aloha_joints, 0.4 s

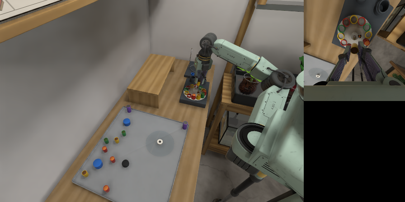R joints 91 107 -75 94 -71 103 49, 606 -328 161, 1 1 -100, -66 -75 -1, 20. Torso joints 618. Base. Camera 295 427 762, 49 -51 -71, -74 -67 -3
[1.583, 1.870, -1.304, 1.634, -1.239, 1.800, 0.857, 0.17, 0.618, 0.000, 0.000, 0.000]

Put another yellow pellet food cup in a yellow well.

[1.654, 1.803, -1.356, 1.607, -1.330, 1.770, 0.672, 0.13, 0.618, 0.000, 0.000, 0.000]
